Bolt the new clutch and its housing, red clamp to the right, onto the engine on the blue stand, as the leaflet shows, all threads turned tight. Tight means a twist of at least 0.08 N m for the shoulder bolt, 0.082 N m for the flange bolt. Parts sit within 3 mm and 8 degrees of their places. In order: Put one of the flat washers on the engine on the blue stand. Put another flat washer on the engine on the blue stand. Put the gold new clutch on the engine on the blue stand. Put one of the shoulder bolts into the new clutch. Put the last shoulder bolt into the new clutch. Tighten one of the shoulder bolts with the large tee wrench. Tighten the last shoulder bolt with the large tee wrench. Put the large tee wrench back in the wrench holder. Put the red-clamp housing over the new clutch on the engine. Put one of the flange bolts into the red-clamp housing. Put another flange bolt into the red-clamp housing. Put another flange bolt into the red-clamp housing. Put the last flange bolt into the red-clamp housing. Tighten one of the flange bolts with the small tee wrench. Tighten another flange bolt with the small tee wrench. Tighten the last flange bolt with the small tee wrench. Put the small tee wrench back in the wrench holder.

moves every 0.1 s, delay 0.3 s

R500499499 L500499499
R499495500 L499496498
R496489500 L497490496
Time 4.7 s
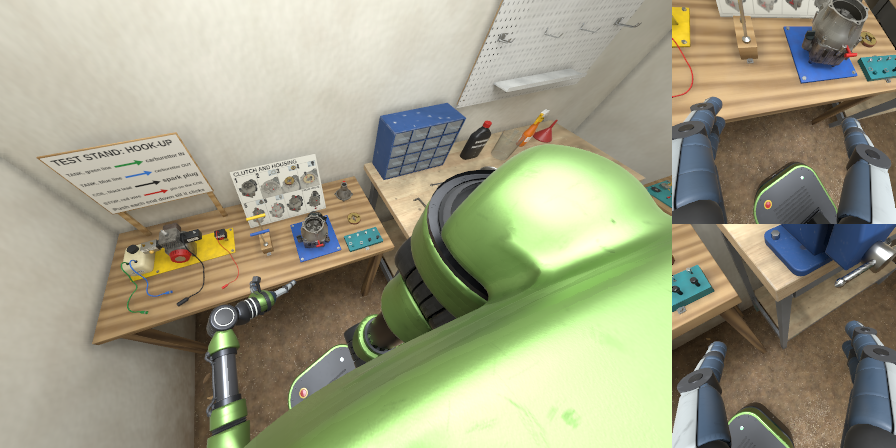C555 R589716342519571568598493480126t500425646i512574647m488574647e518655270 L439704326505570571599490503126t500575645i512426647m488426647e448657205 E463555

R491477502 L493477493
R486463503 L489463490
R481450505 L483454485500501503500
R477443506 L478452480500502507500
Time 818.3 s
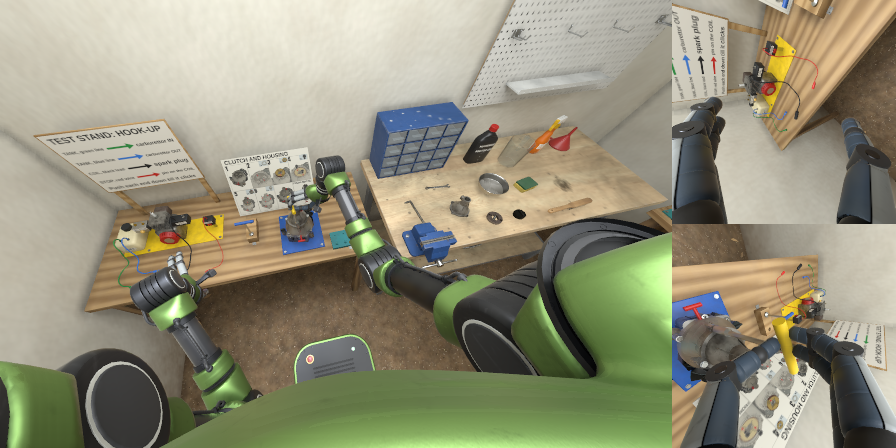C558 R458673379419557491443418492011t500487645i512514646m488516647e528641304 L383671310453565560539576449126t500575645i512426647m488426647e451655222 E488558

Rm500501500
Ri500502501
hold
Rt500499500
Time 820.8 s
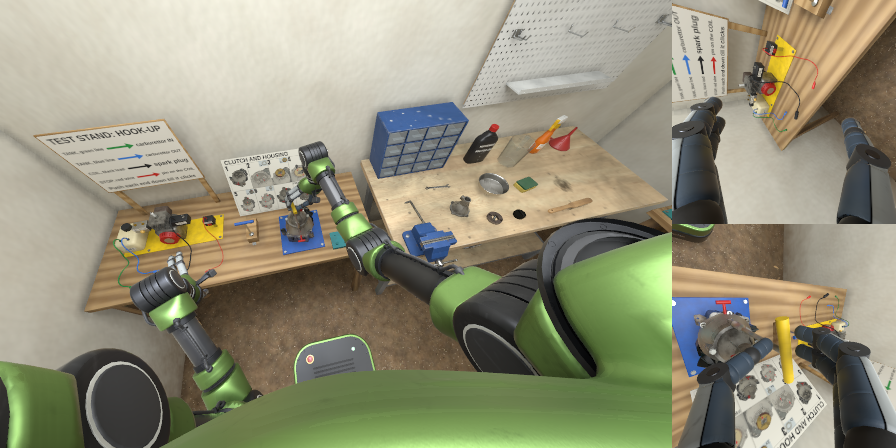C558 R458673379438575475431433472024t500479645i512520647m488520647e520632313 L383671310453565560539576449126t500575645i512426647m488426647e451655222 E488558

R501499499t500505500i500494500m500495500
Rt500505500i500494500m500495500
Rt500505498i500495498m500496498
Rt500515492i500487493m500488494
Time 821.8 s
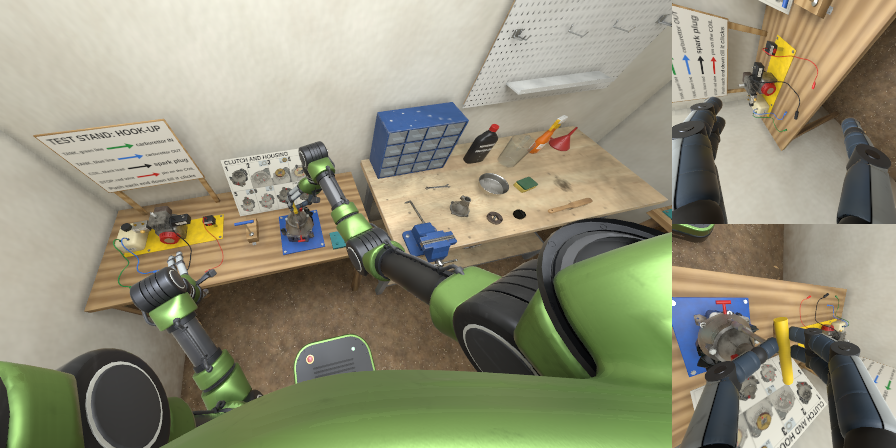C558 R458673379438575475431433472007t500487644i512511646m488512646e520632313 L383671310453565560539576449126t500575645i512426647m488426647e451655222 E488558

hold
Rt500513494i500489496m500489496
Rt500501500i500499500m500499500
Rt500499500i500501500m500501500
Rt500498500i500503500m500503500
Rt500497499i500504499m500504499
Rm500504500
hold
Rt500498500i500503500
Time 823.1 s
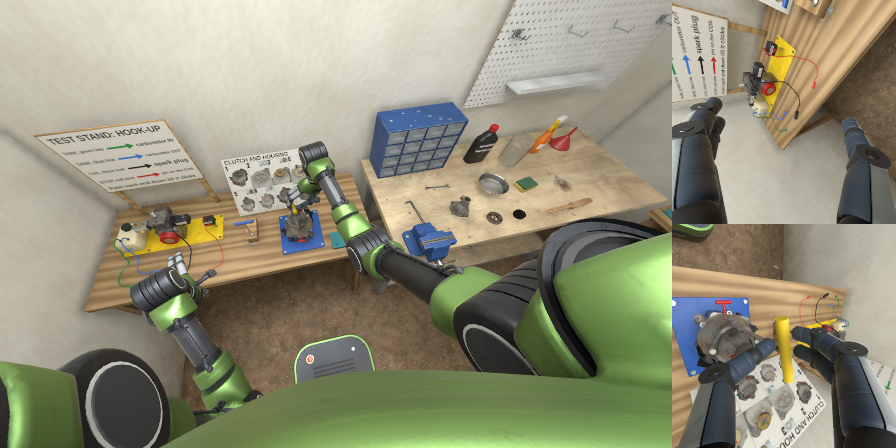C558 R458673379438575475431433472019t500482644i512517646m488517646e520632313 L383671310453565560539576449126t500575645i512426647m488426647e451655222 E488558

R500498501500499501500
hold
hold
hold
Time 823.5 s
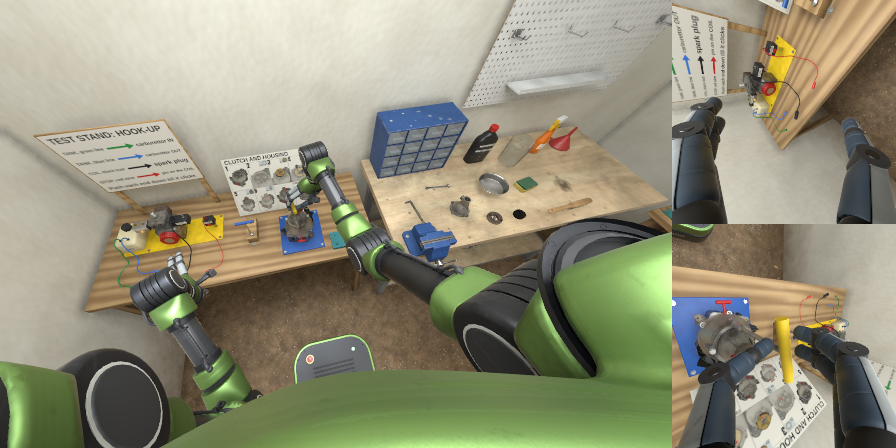C558 R458673380438575475431433472021t500480645i512519647m488519646e520632313 L383671310453565560539576449126t500575645i512426647m488426647e451655222 E488558

R501499498
R501499497
hold
hold
hold
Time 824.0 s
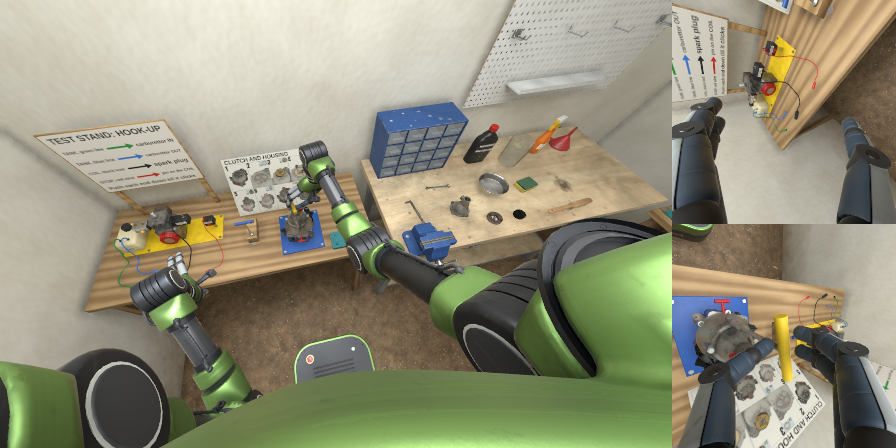C558 R458672380438574474432433472021t500480645i512519647m488519646e520632313 L383671310453565560539576449126t500575645i512426647m488426647e451655222 E488558

Rt500503500i500495500m500497500
Rt500504500m500496500
Ri500494500
Rt500504500i500494499m500496500
Rt500504500i500494499m500496500
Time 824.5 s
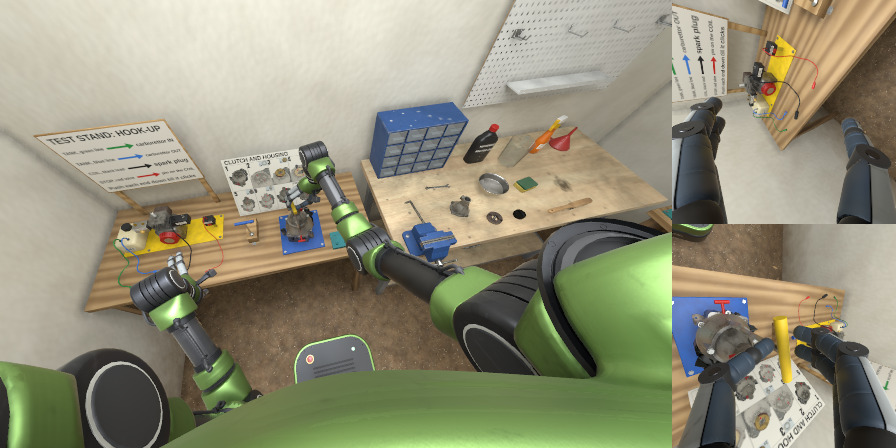C558 R458672379438574474432433471021t500481645i512518647m488518646e520632313 L383671310453565560539576449126t500575645i512426647m488426647e451655222 E488558

Rt500499500i500499499m500496500
Rm500499500
Rt500510496i500492497m500493498
Rt500522490i500484494m500487494
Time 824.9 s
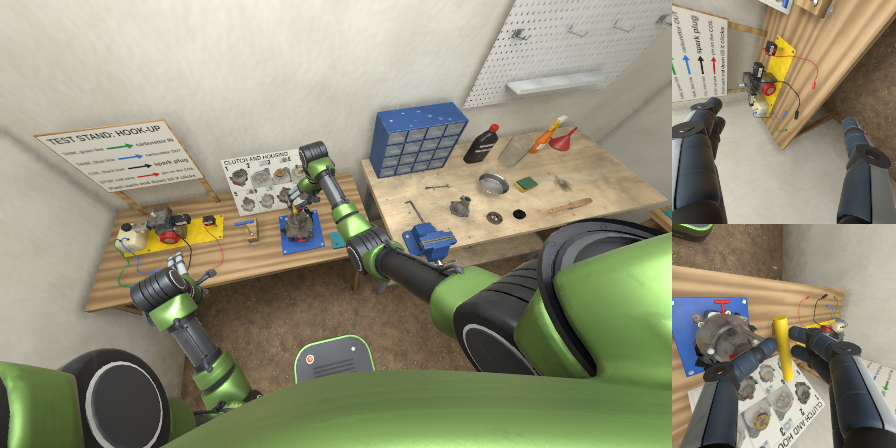C558 R458672379438574474432433472012t500485645i512513647m488514646e520632313 L383671310453565560539576449126t500575645i512426647m488426647e451655222 E488558

Rt500528484i500479490m500480490
Rt500526485i500479490
Rt500525486
R502499499501500499500
hold
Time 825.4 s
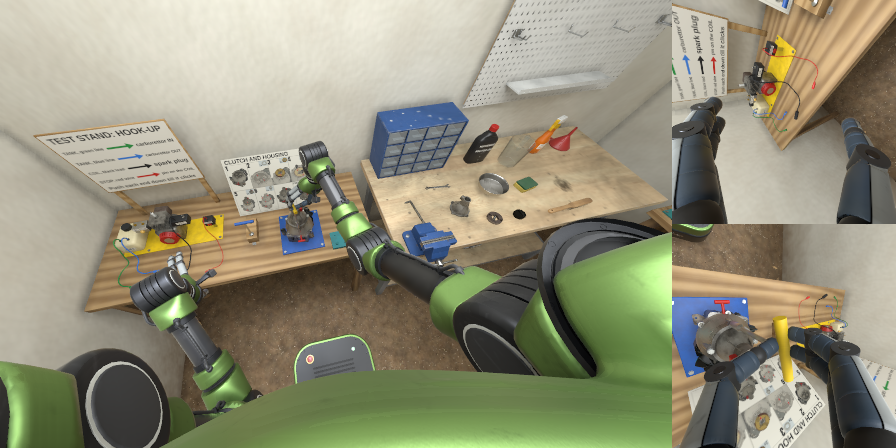C558 R458673379438574474432433472008t500487644i512511646m488512646e520632313 L383671310453565560539576449126t500575645i512426647m488426647e451655222 E488558

hold
hold
R501499498500501500500
R501499498500502500500
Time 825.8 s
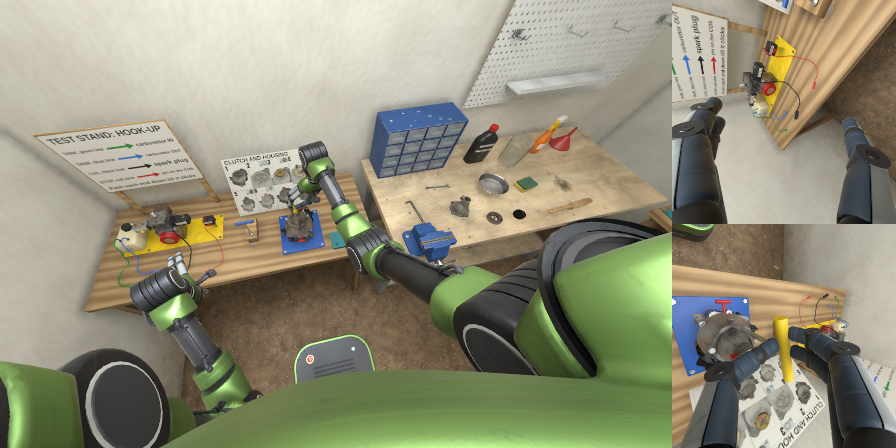C558 R458673379439575475431433471008t500487644i512511646m488512646e520632313 L383671310453565560539576449126t500575645i512426647m488426647e451655222 E488558

R500499498500505500500
R500499498500507500500
R500499498500509500500
R501499498500510500500
R501499498500511500500
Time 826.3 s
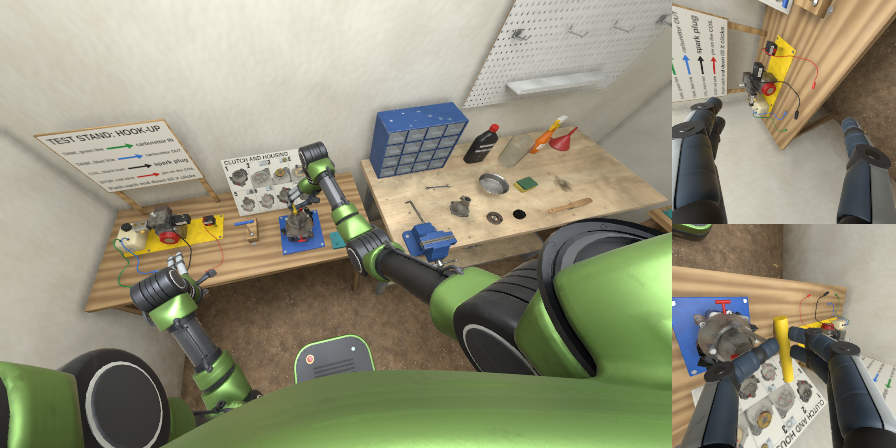C558 R458673379438575477430433474008t500487644i512511646m488512646e521633312 L383671310453565560539576449126t500575645i512426647m488426647e451655222 E488558

R501499498500511500500
R500500498500509500500t500524487m500479489
R500499499500507500500
hold
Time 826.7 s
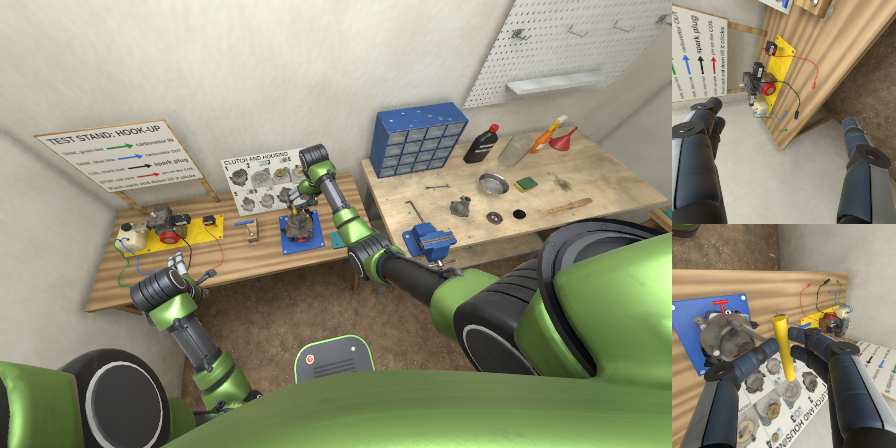C558 R458673379435575484428433482008t500487644i512511646m488513646e521634310 L383671310453565560539576449126t500575645i512426647m488426647e451655222 E488558

R501499499500503500500
hold
hold
hold
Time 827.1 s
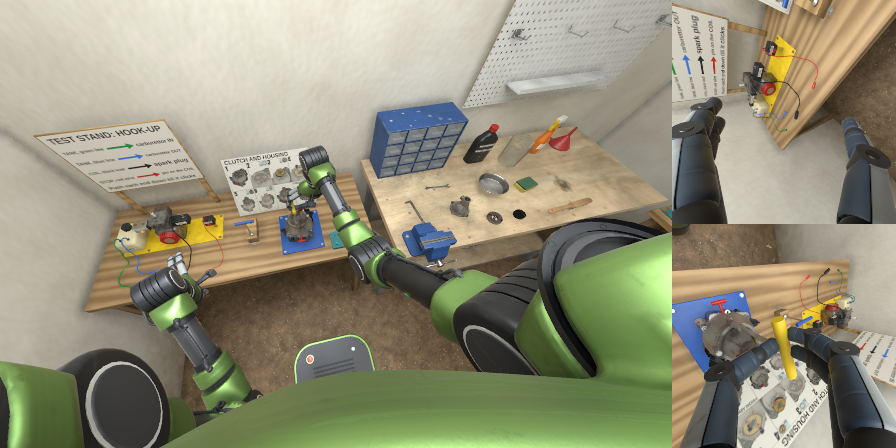C558 R457673379434575488427433487008t500487644i512511646m488513646e522636309 L383671310453565560539576449126t500575645i512426647m488426647e451655222 E488558

R501500498500502500500
R501500498500504500500
R501499498500506500500
R500499498500506500500
hold
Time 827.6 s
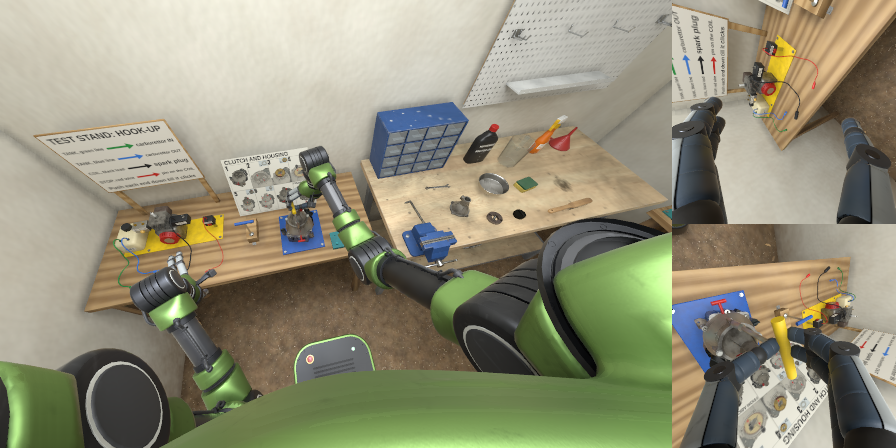C558 R457673379434575490426433489008t500487644i512511646m488513646e522636308 L383671310453565560539576449126t500575645i512426647m488426647e451655222 E488558

R500499499500503500500
hold
Rt500524488m500477488
hold
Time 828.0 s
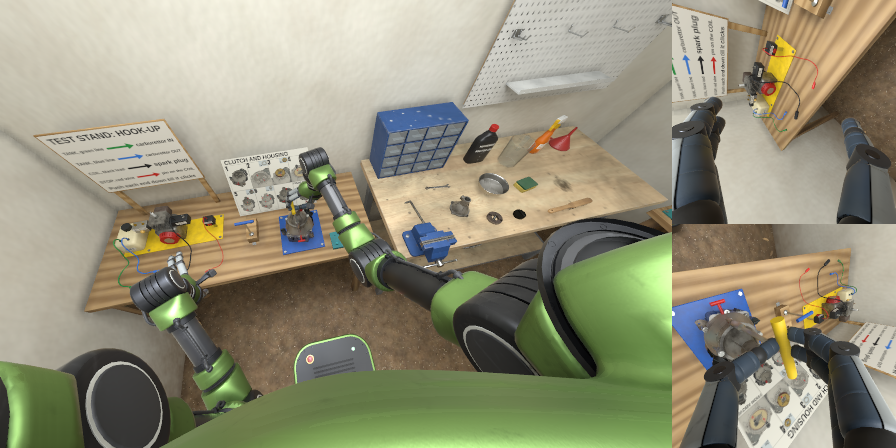C558 R457673379434575493426433492008t500487644i512511646m488513646e522637307 L383671310453565560539576449126t500575645i512426647m488426647e451655222 E488558

hold
R501500499500501500500
R501500499500502500500
R501500498500505500500
R500499498500506500500
R500499498500506500500
R500500498500505500500
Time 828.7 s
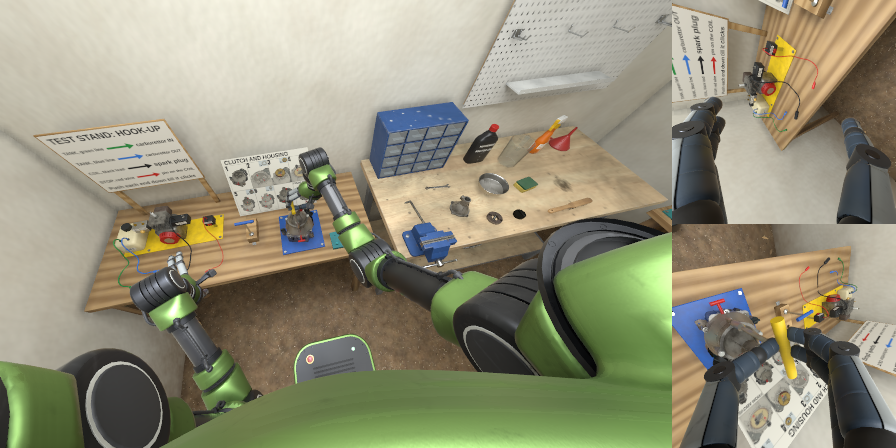C558 R457673379434575494426433493008t500487644i512510646m488513646e522637307 L383671310453565560539576449126t500575645i512426647m488426647e451655222 E488558

hold
hold
hold
R500499499500503500500
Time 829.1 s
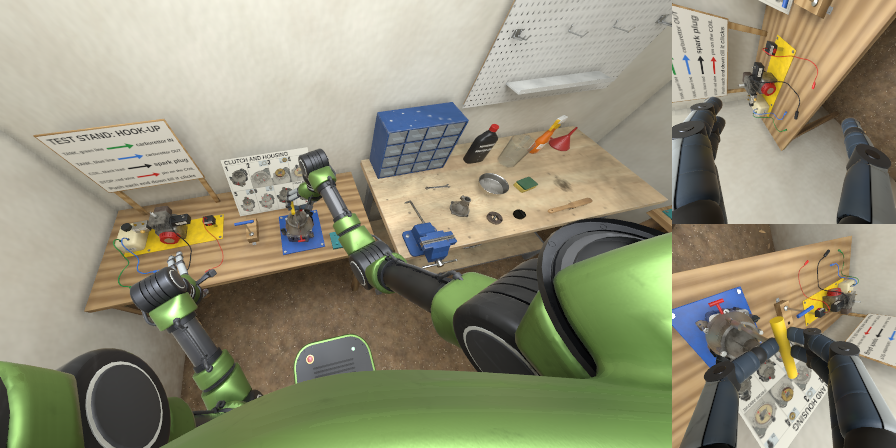C558 R457673379433575498425433497008t500487644i512510645m488513646e523638305 L383671310453565560539576449126t500575645i512426647m488426647e451655222 E488558

R500499499500505500500i500481492
R500500499500506500500
R500500499500506500500
hold
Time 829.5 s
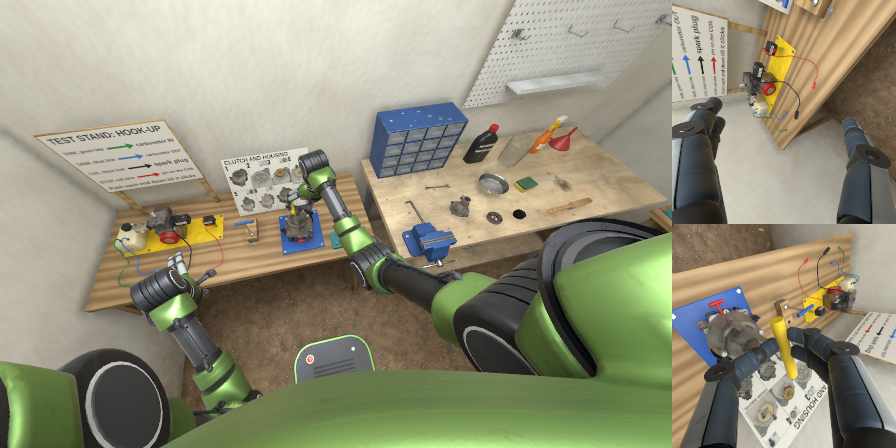C558 R457673379433575500425433499008t500487644i512510645m488513646e523638305 L383671310453565560539576449126t500575645i512426647m488426647e451655222 E488558

hold
hold
hold
R501499498499503500500
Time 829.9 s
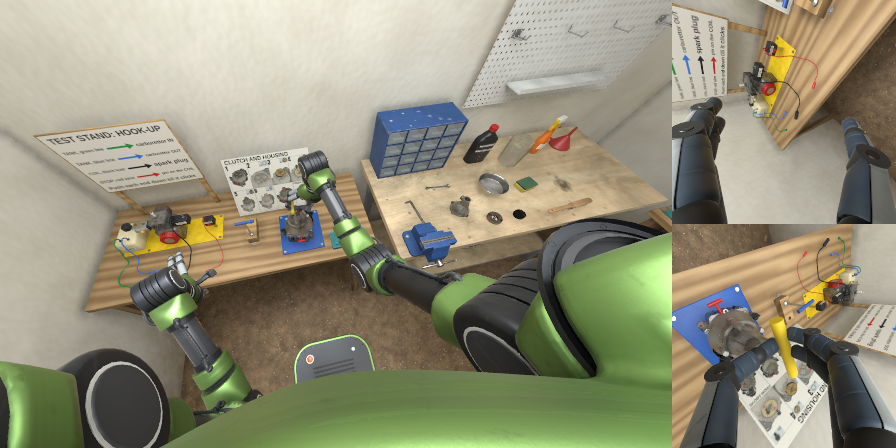C558 R457673379433575503425433502008t500487644i512510646m488513646e523639304 L383671310453565560539576449126t500575645i512426647m488426647e451655222 E488558

R500499498499505500500
R500499498500506500500t500524488m500476487
R500500498500506500500
R500500498500505500500
hold
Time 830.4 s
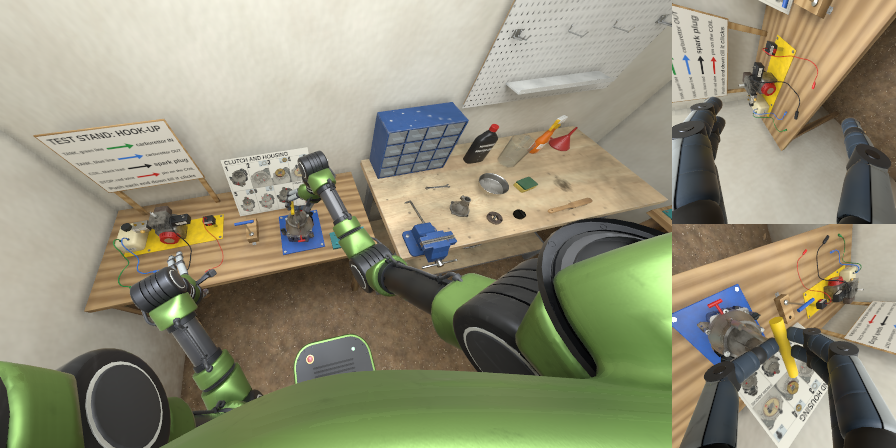C558 R457673379434575504425434504008t500487644i512510646m488513646e523639304 L383671310453565560539576449126t500575645i512426647m488426647e451655222 E488558

hold
hold
R501499499500503500500
R500499499500505500500
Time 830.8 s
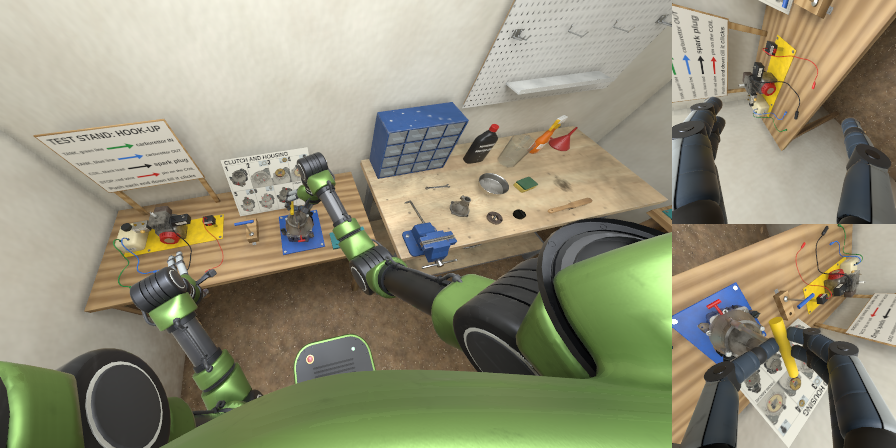C558 R456673379434575508426434508008t500487644i512510646m488514646e523640303 L383671310453565560539576449126t500575645i512426647m488426647e451655222 E488558

R500499499500506500500
R500499498499506500500
hold
hold
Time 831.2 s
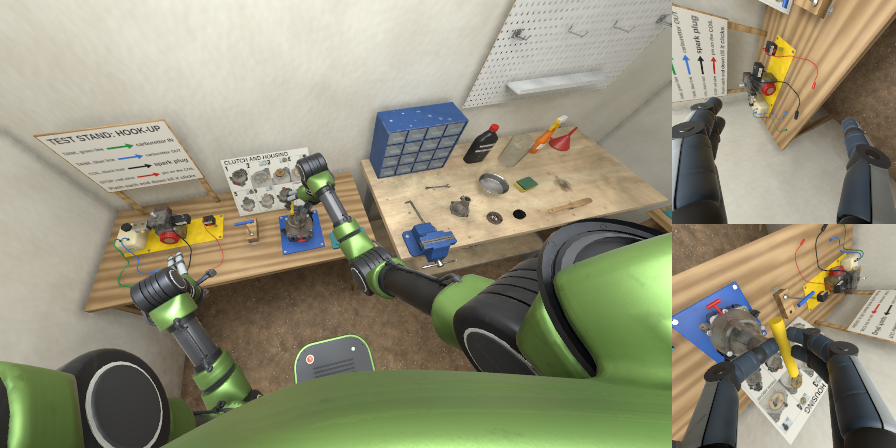C558 R456673379434575510426434510008t500487644i512510646m488514646e523640302 L383671310453565560539576449126t500575645i512426647m488426647e451655222 E488558

R500500499500502501500
hold
hold
hold
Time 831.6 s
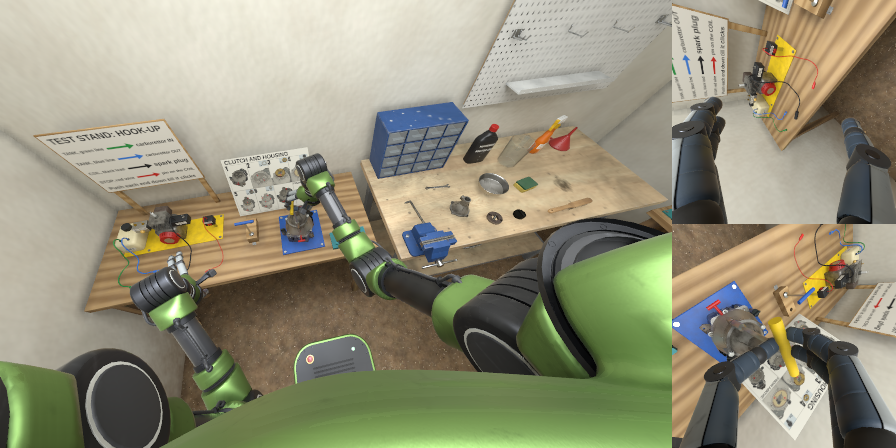C558 R456673379435575512426434513008t500487644i512510646m488514646e523640302 L383671310453565560539576449126t500575645i512426647m488426647e451655222 E488558

R500499499500502500500
R500499499500504500500
R500499498500506500500
R500500498499506500500
Rt500523488i500483491m500475486
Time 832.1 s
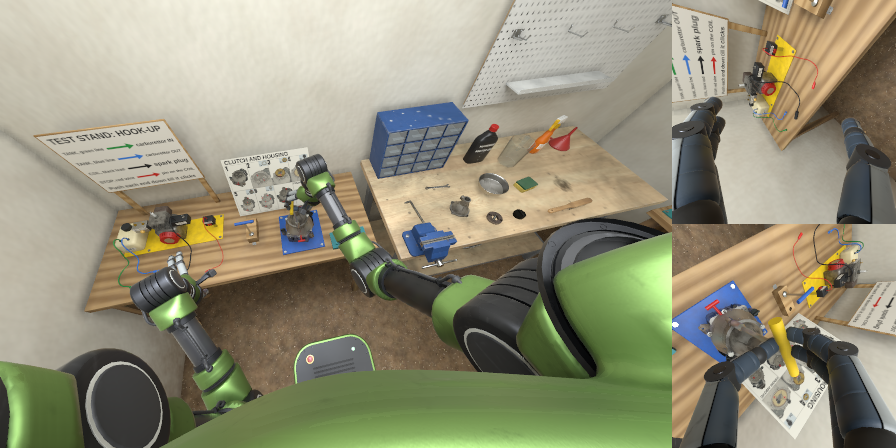C558 R456673379434574513427433513008t500487644i512510646m488514646e523640302 L383671310453565560539576449126t500575645i512426647m488426647e451655222 E488558

hold
R500500499500502500500
hold
hold
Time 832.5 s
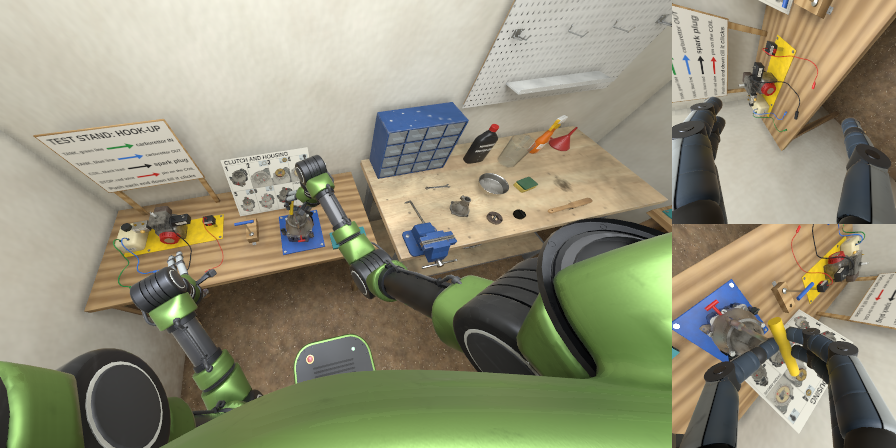C558 R456673379435575516427433517008t500487644i512509646m488514646e523641301 L383671310453565560539576449126t500575645i512426647m488426647e451655222 E488558

hold
R501499499499499500500
R501499499499497500500
R502499500499494500500
R502499500500491500500
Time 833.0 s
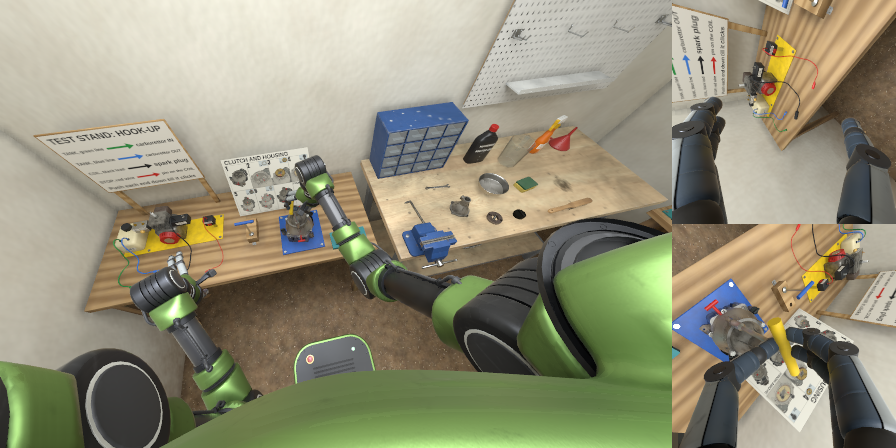C558 R456673379436575517427433517008t500487644i512509645m488514646e523641301 L383671310453565560539576449126t500575645i512426647m488426647e451655222 E488558

R502499500500489500500
R502499500500487500500
R503499500500489500500
R502499500500491501500t500518492i500486494m500481491
